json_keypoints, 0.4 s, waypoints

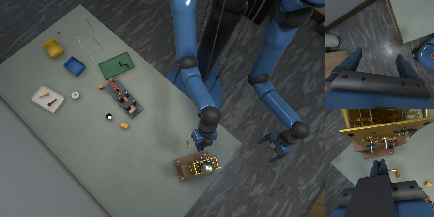R 602 129 224, 40 16 -90, 62 -77 14, 7. L 468 461 120, 38 -5 -92, -74 -62 -27, 94. Base. Camera 765 -12 1165, -27 -9 -96, -40 92 3
{"right": {"points": [554.0, 110.7, 333.0, 593.2, 139.6, 222.5, 609.8, 119.0, 226.2]}, "left": {"points": [422.6, 467.7, 230.5, 425.8, 426.1, 104.4, 510.3, 496.3, 134.9]}, "base": [0.0, 0.0, 0.000]}

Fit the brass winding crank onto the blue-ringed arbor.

{"right": {"points": [549.3, 148.3, 332.0, 600.1, 162.3, 223.7, 612.2, 147.3, 229.3]}, "left": {"points": [422.6, 467.9, 230.3, 425.8, 426.3, 104.2, 510.3, 496.6, 134.8]}, "base": [0.0, 0.1, 0.000]}
